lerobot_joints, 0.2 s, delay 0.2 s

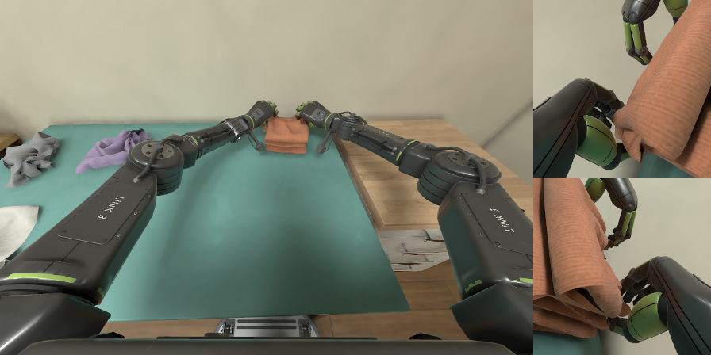R joints 81 29 -95 52 7 10 46, 775 -151 866, 77 10 -63, 34 77 54, 25, tips 15 26 124, 21 67 126, 4 66 125, -13 67 121, -28 69 109. L joints 83 4 -112 32 71 16 9, 791 -14 864, 76 -24 -60, -33 65 -68, 26, tips 15 -26 123, 21 -67 125, 4 -67 125, -13 -67 122, -28 -68 109. Torso joints 289. Base. Head 0 48. Camera 103 -1 1256, 67 0 -74, 0 -100 0
{"right_j1.pos": 81.4, "right_j2.pos": 29.0, "right_j3.pos": -94.8, "right_j4.pos": 52.0, "right_j5.pos": 7.2, "right_j6.pos": 10.2, "right_j7.pos": 45.7, "right_grip.pos": 26, "right_thumb_x.pos": 15.2, "right_thumb_y.pos": 26.5, "right_thumb_z.pos": 124.4, "right_index_x.pos": 21.1, "right_index_y.pos": 66.9, "right_index_z.pos": 125.6, "right_middle_x.pos": 4.1, "right_middle_y.pos": 66.3, "right_middle_z.pos": 124.9, "right_ring_x.pos": -12.8, "right_ring_y.pos": 67.0, "right_ring_z.pos": 121.3, "right_little_x.pos": -27.7, "right_little_y.pos": 68.7, "right_little_z.pos": 109.0, "left_j1.pos": 83.3, "left_j2.pos": 3.7, "left_j3.pos": -112.5, "left_j4.pos": 31.5, "left_j5.pos": 70.8, "left_j6.pos": 16.3, "left_j7.pos": 9.2, "left_grip.pos": 28, "left_thumb_x.pos": 14.7, "left_thumb_y.pos": -25.6, "left_thumb_z.pos": 122.6, "left_index_x.pos": 21.0, "left_index_y.pos": -67.2, "left_index_z.pos": 125.3, "left_middle_x.pos": 3.8, "left_middle_y.pos": -66.9, "left_middle_z.pos": 125.2, "left_ring_x.pos": -12.7, "left_ring_y.pos": -66.7, "left_ring_z.pos": 121.5, "left_little_x.pos": -27.9, "left_little_y.pos": -68.5, "left_little_z.pos": 109.1, "t1.pos": 289.0, "forward.pos": 0.0, "left.pos": 0.0, "turn_left.pos": 0.0, "pan.pos": 0.1, "tilt.pos": 47.9}

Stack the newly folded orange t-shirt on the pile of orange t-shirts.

{"right_j1.pos": 81.5, "right_j2.pos": 28.8, "right_j3.pos": -94.9, "right_j4.pos": 51.9, "right_j5.pos": 7.3, "right_j6.pos": 10.1, "right_j7.pos": 45.8, "right_grip.pos": 25, "right_thumb_x.pos": 15.1, "right_thumb_y.pos": 27.2, "right_thumb_z.pos": 124.3, "right_index_x.pos": 21.1, "right_index_y.pos": 66.3, "right_index_z.pos": 125.7, "right_middle_x.pos": 4.1, "right_middle_y.pos": 66.4, "right_middle_z.pos": 124.9, "right_ring_x.pos": -12.8, "right_ring_y.pos": 67.1, "right_ring_z.pos": 121.3, "right_little_x.pos": -27.6, "right_little_y.pos": 68.8, "right_little_z.pos": 109.0, "left_j1.pos": 83.3, "left_j2.pos": 3.5, "left_j3.pos": -112.9, "left_j4.pos": 31.1, "left_j5.pos": 70.6, "left_j6.pos": 16.5, "left_j7.pos": 9.8, "left_grip.pos": 31, "left_thumb_x.pos": 16.2, "left_thumb_y.pos": -22.4, "left_thumb_z.pos": 125.4, "left_index_x.pos": 21.1, "left_index_y.pos": -67.4, "left_index_z.pos": 125.1, "left_middle_x.pos": 3.8, "left_middle_y.pos": -66.5, "left_middle_z.pos": 124.7, "left_ring_x.pos": -12.6, "left_ring_y.pos": -66.6, "left_ring_z.pos": 121.9, "left_little_x.pos": -27.9, "left_little_y.pos": -68.6, "left_little_z.pos": 109.1, "t1.pos": 288.9, "forward.pos": 0.0, "left.pos": 0.0, "turn_left.pos": 0.0, "pan.pos": 0.3, "tilt.pos": 47.9}
